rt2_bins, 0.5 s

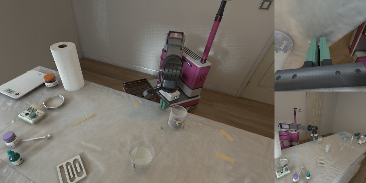R 524 822 31, 0 1 -100, 14 -99 -1, 6. Camera 842 1231 521, -30 -71 -64, -93 36 3

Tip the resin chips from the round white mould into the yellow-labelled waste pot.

0 127 163 187 128 128 128 234
